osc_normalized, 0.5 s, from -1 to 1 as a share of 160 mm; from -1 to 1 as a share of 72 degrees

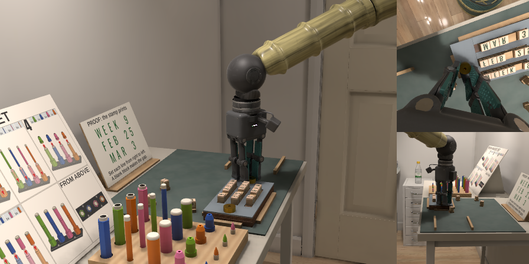R 668 66 830, 0 0 -100, -8 100 0, 23. Camera -220 688 1236, 84 -47 -27, -49 -87 -3

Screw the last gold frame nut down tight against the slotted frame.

[-0.034, -0.079, -0.001, -0.005, 0.000, -0.767, 0.63]
